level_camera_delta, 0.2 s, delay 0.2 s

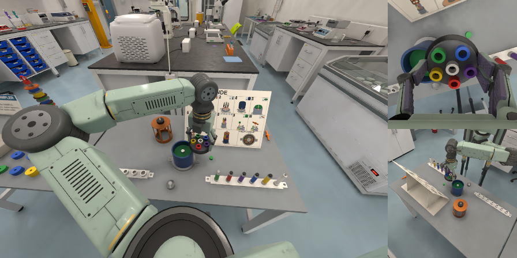R 28 427 349, 1 100 0, 92 0 -40, 86. Base. Camera 580, 0 71 71, 100 0 0

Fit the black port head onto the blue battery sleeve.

R471500501500465501491 B500500500
